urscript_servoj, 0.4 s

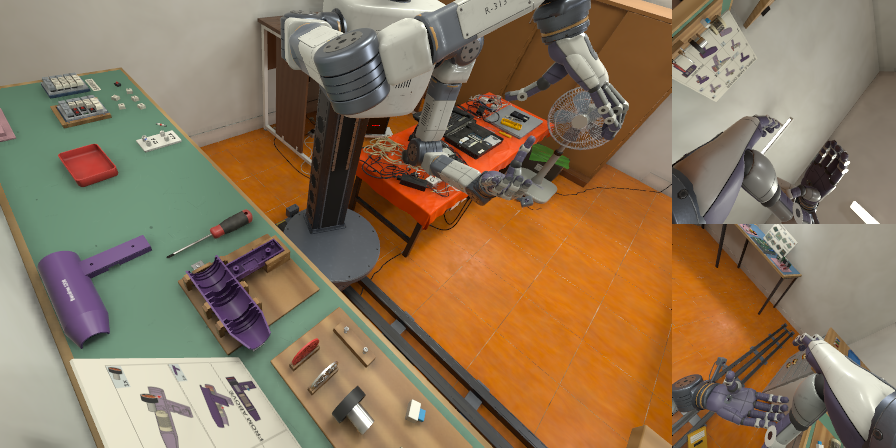R joints 100 7 -63 92 73 -91 44, 500 114 1157, 2 1 -100, 78 62 3, 96, tips 15 -36 106, 21 130 107, 4 130 108, -13 131 104, -31 125 83. L joints 2 1 -6 110 139 -39 66, 505 118 1073, 9 -7 99, -70 71 12, 96, tips 15 24 116, 21 -118 117, 4 -118 118, -13 -119 114, -29 -115 94. Torso joints 631. Base. Camera 852 -473 1399, -60 33 -73, 34 93 14
servoj([1.7508, 0.1227, -1.1083, 1.5972, 1.2766, -1.5809, 0.7696]) # right
rq_move(0) # right
set_thumb([0.015, -0.036, 0.106]) # right
set_index([0.021, 0.130, 0.107]) # right
set_middle([0.004, 0.130, 0.108]) # right
set_ring([-0.013, 0.131, 0.104]) # right
set_little([-0.031, 0.125, 0.083]) # right
servoj([0.0322, 0.0194, -0.1078, 1.9254, 2.4287, -0.6781, 1.1461]) # left
rq_move(0) # left
set_thumb([0.015, 0.024, 0.116]) # left
set_index([0.021, -0.118, 0.117]) # left
set_middle([0.004, -0.118, 0.118]) # left
set_ring([-0.013, -0.119, 0.114]) # left
set_little([-0.029, -0.115, 0.094]) # left
set_torso([0.631])
set_base([0.000, 0.000, 0.0000])

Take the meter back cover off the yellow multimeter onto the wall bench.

servoj([1.7494, 0.1246, -1.1078, 1.5991, 1.2754, -1.5791, 0.7702]) # right
set_index([0.021, 0.130, 0.106]) # right
set_ring([-0.013, 0.131, 0.105]) # right
servoj([0.0325, 0.0162, -0.1077, 1.9235, 2.4294, -0.6794, 1.1438]) # left
set_ring([-0.013, -0.118, 0.115]) # left
set_base([-0.013, -0.005, 0.1924])
